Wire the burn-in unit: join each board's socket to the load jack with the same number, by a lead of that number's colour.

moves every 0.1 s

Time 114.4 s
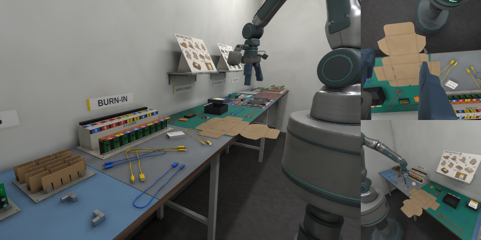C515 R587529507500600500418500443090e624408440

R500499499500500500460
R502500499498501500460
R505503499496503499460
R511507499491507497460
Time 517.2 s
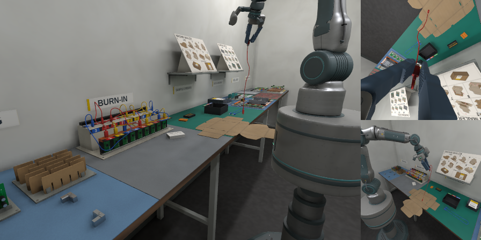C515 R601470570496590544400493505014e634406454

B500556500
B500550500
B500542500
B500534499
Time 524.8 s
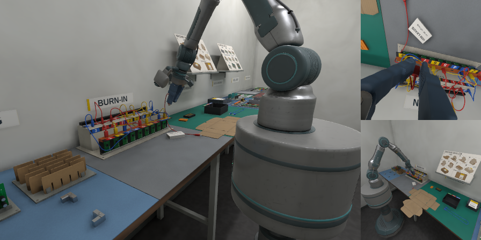C515 R482553503467593518442495419014e547421441

R447529512501487502500
R454527510501490502500
R466522507501493502500
R476518504501495502500
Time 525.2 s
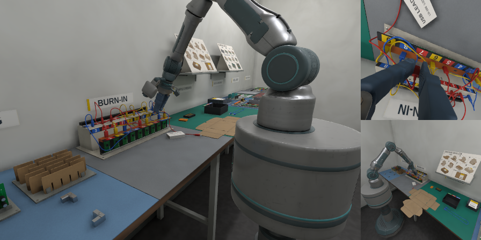C515 R465565507463592514454495412014e533434450

R487514502
R494512501
R498508500500500500500
R500506499
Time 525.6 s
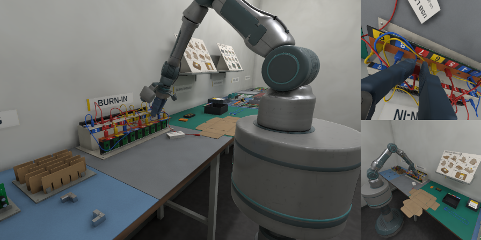C515 R462570507463592514455495411014e530438453

R501504499
R501503499
hold
hold
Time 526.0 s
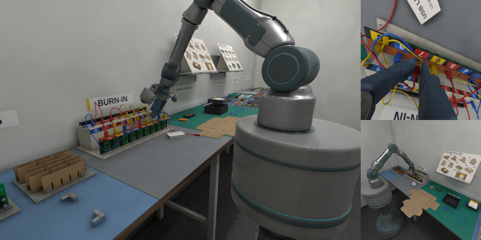C515 R462571507463592514455495411014e529439454

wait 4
R501498500
hold
R501499499
hold
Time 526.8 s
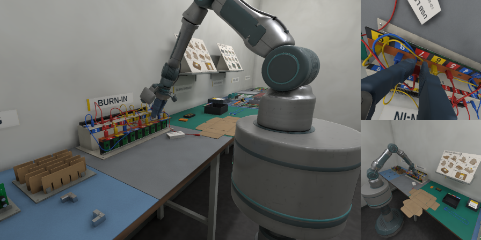C515 R462571507463592514455495411014e529439454

hold
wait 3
R501499498
R502501498
R502503497
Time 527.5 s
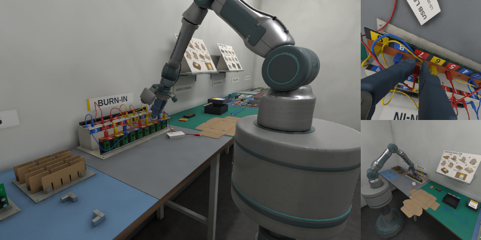C515 R462572507463592514455495411014e529439454

R502504498
R502503498
R502503499
R500503499
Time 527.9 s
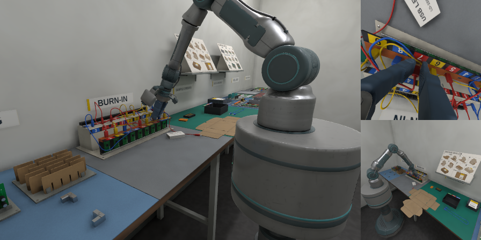C515 R463574507463592514455495411014e529440454

R498503500
R497503500
R498502499
R499500497
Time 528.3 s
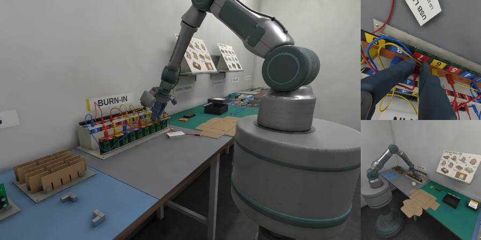C515 R462575507463592514455495411014e528441455

R501501498
R502501500
R502502500
R501502499
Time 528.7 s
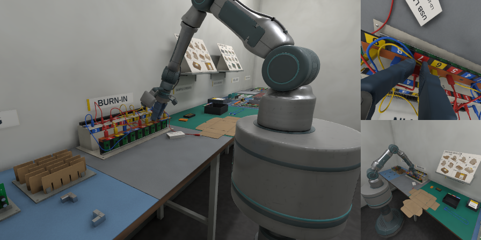C515 R462575507462592514455495411014e528442455

R501503498
R501504498
R501505498
hold
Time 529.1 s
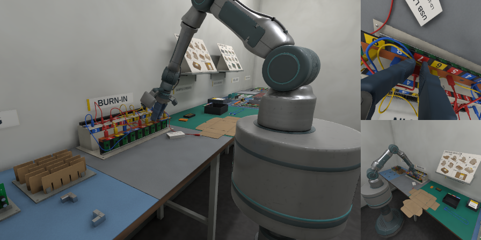C515 R462576507462591515455496411014e528442455

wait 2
R501505498
R501507498
R501508498
R501510498
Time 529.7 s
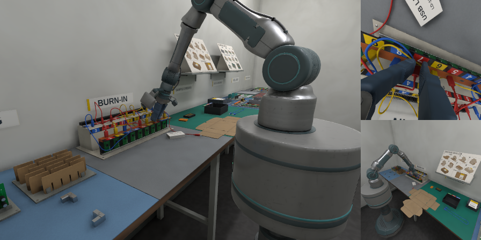C515 R462576507462591515455496411014e527442456

R501510498
R501509498
R501510497497500496500
R502510496494500491500
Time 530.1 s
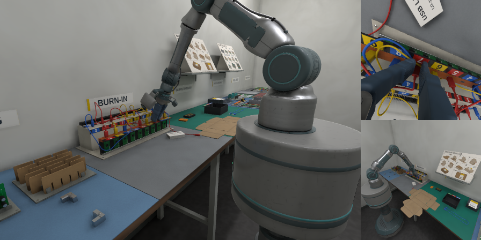C515 R462577507463592514455496411014e527443456

R503510496492500487500
R503510496491500485500
R503511497493500488500
R502511498496500493500
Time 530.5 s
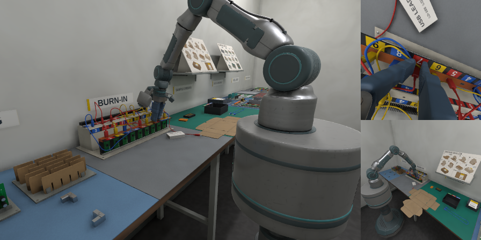C515 R463577507479598506454496411014e524446456

R502511498
hold
hold
R502507498
R501504498498500498511
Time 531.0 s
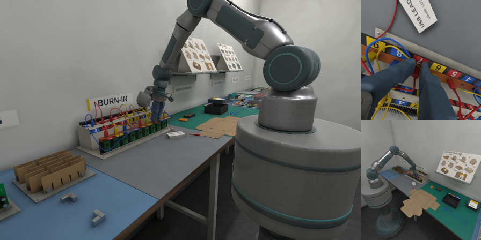C515 R463577507480598506454496411014e523446456

R501503498
hold
hold
hold
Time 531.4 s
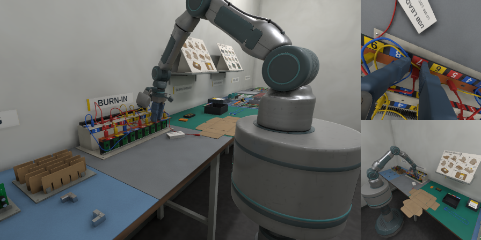C515 R463578506482598504454496411025e523447456

R502496499
R501495500
R501495500
hold
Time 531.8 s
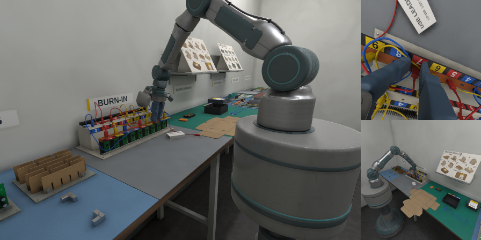C515 R463577506482598504454495411025e523447456

hold
hold
R502497499
R503495498
R505490497
